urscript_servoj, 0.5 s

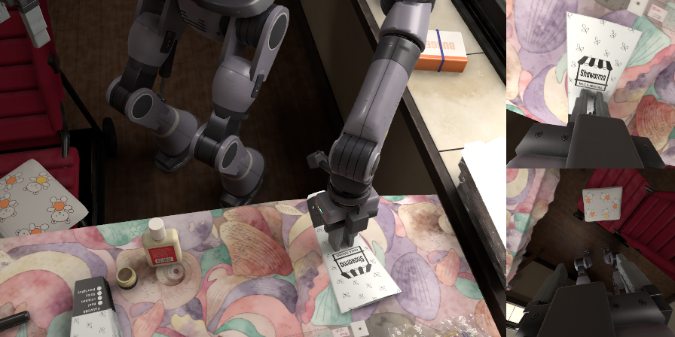R joints 100 3 -86 72 98 -97 70, 458 16 263, 0 0 -100, 0 -100 0, 94. L joints 30 83 -54 76 84 -59 50, 356 631 15, 8 11 -99, 83 -56 1, 16. Torso joints 301. Camera 811 748 833, -48 -33 -81, -58 81 1
servoj([1.7423, 0.0481, -1.5038, 1.2592, 1.7123, -1.6943, 1.2260]) # right
rq_move(0) # right
servoj([0.5219, 1.4537, -0.9497, 1.3239, 1.4599, -1.0380, 0.8683]) # left
rq_move(211) # left
set_torso([0.301])

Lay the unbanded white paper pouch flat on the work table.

servoj([1.7424, 0.0464, -1.5039, 1.2555, 1.7125, -1.6948, 1.2240]) # right
servoj([0.6880, 1.2086, -0.9155, 1.2901, 1.2441, -1.2149, 0.9131]) # left
